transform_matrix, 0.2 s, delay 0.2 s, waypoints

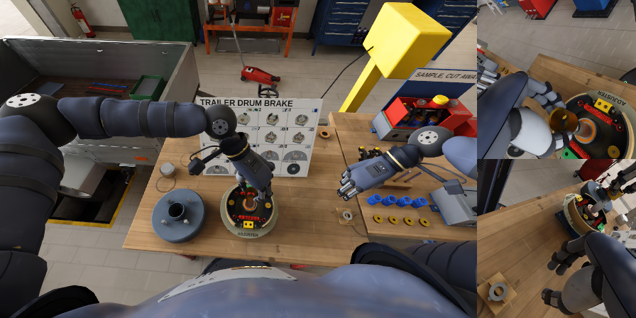R 291 -379 988, 0 0 -100, -18 98 0, 25, tips 15 26 125, 23 66 125, 6 67 126, -10 40 66, -21 39 60. L 312 -70 1040, -1 1 -100, 67 75 0, 26, tips 16 -25 124, 24 -66 125, 7 -65 125, -10 -43 56, -22 -42 51. Base. Head -7 56. Camera 121 -9 1498, 55 -7 -83, -13 -99 0
right matrix: -0.984 -0.177 0.002 0.291 -0.177 0.984 0.001 -0.379 -0.002 0.001 -1.000 0.988; gripper: 0.025; thumb: 0.015 0.026 0.125; index: 0.023 0.066 0.125; middle: 0.006 0.067 0.126; ring: -0.010 0.040 0.066; little: -0.021 0.039 0.060
left matrix: -0.746 0.666 -0.008 0.312 0.666 0.746 0.008 -0.070 0.012 0.001 -1.000 1.040; gripper: 0.026; thumb: 0.016 -0.025 0.124; index: 0.024 -0.066 0.125; middle: 0.007 -0.065 0.125; ring: -0.010 -0.043 0.056; little: -0.022 -0.042 0.051
base: 0.000 0.000 0.000
head: -0.126 0.978

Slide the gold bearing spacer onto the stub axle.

right matrix: -0.984 -0.177 0.001 0.291 -0.177 0.984 0.002 -0.379 -0.002 0.001 -1.000 0.988; gripper: 0.024; index: 0.023 0.066 0.126; middle: 0.006 0.066 0.125; ring: -0.010 0.041 0.066
left matrix: -0.751 0.661 0.000 0.314 0.661 0.751 -0.003 -0.071 -0.001 -0.002 -1.000 1.034; gripper: 0.011; thumb: 0.018 -0.043 0.119; index: 0.023 -0.057 0.123; middle: 0.006 -0.058 0.122; ring: -0.010 -0.042 0.057; little: -0.021 -0.041 0.052
base: 0.000 0.000 0.001
head: -0.125 0.978
